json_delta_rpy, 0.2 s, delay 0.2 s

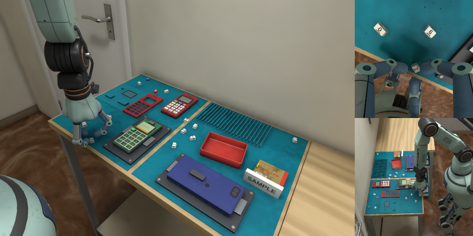R 291 98 13, 0 0 -100, 0 -100 0, 24, tips 0 -20 133, 18 10 133, -17 10 133. Base. Camera 34 -376 471, 66 44 -61, 58 -81 4

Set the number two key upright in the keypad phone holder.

{"arm": {"position": {"x": -0.3, "y": 0.3, "z": -2.6}, "rotation": {"roll": 0.2, "pitch": 0.0, "yaw": -0.2}, "grip": 0.10, "thumb": {"thumb_x": 0.0, "thumb_y": 6.1, "thumb_z": 0.0}, "index": {"index_x": -5.2, "index_y": -3.0, "index_z": 0.1}, "middle": {"middle_x": 4.1, "middle_y": -3.0, "middle_z": 0.1}}}
